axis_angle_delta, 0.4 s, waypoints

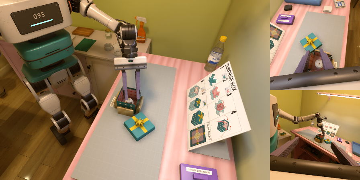R 281 -252 278, 49 84 -22, 87 -49 8, 128. L 645 103 117, 44 -33 -84, -61 -79 0, 38. Base. Camera 968 -212 637, -48 49 -73, 70 71 2

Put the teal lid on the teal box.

right position: 0.0 0.0 0.0
left position: 7.8 -3.3 -3.1; rotation: -0.51 -0.74 0.44 16.2
base: 0.0 0.0 0.0
